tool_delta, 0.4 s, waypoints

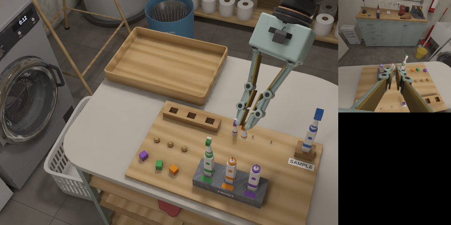R 132 735 559, -41 72 -55, -81 0 59, 11. Camera 1839, -6 78 62, 100 8 0

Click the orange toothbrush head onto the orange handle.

R565493520515502484489
